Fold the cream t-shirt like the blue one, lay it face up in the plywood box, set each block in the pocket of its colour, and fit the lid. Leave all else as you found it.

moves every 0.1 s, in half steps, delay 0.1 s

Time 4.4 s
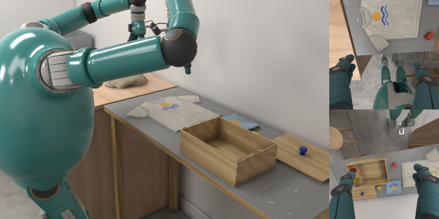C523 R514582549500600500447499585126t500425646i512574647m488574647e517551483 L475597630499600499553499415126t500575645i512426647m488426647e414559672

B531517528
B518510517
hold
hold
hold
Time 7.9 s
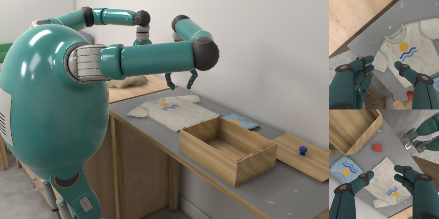C523 R517617582500600501400500500045t500468645i512530646m488530646e530566508 L477623652500600500600500500045t500532646i512470647m488470647e409567683

R498534513500474500500e502512514 L503528507500474500500
R499534514500474500500e502516514 L503526507501474498500
R499534514500474500500e499518514 L503524507501474498500
R498532513500474500500 L503524507500474500500
R498532513500476500500 L504526505498476499500
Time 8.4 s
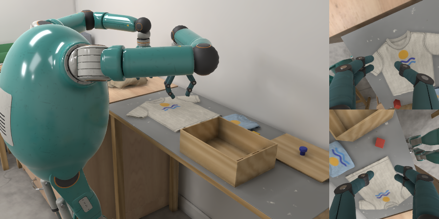C523 R516628587500600500404500472046t500468645i512531646m488531646e530571513 L478631654500600500596500528045t500532646i512469647m488469647e409571683

R498532513500478500500 L502526504500478500500
R499530512500478500500 L501522506500478500500
R497528510500480500500 L504520505500480500500
R497526510500480500500 L504520505500480500500
R500524510500482500500 L502518504500482500500
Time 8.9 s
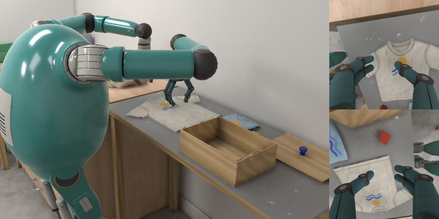C523 R516636590500600500411500455046t500468645i512531646m488531646e530576515 L478637655500600500589500545045t500532646i512469647m488469647e409574683

R499522509500484500500e499522509 L499516504500484500500
R499520509501484498500 L500514503500486500500
R500516507501488498500 L502514504500488500500
R500510503500494500500 L500508503501492498500
L500502500
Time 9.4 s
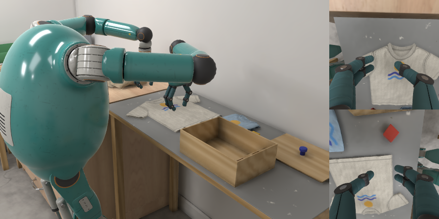C523 R515642592500600501419501441046t500468645i512531646m488531646e530580518 L479642656500600500581500559045t500532646i512469647m488469647e409576683

L500498500500500500500
hold
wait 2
R500502500 L500502500
L501504498
R500502500
